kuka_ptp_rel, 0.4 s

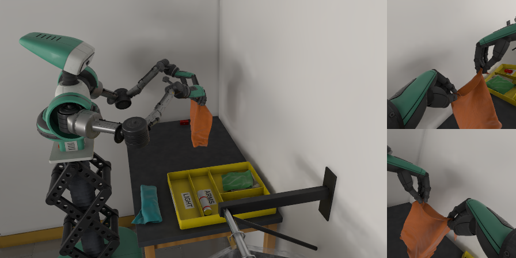R joints 88 39 -78 99 57 -44 53, 590 7 345, 26 40 -88, 86 32 39, 0, tips 16 49 122, 22 58 127, 5 43 124, -13 47 122, -28 49 109. L joints 46 28 -16 101 51 -71 11, 595 132 344, 28 -39 -88, -86 30 -41, 0, tips 15 -41 125, 21 -54 126, 3 -49 126, -13 -47 121, -28 -49 109. Torso joints 346. Base. Camera 246 -1619 1069, 17 87 -47, 98 -20 -3

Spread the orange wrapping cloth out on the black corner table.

R: PTP_REL {A1 0.14, A2 -0.30, A3 0.19, A4 -0.29, A5 -0.16, A6 -0.14, A7 0.11}
L: PTP_REL {A1 0.51, A2 -0.08, A3 -0.03, A4 -0.30, A5 0.09, A6 -0.25, A7 0.00}
L: GRIP(0.2)
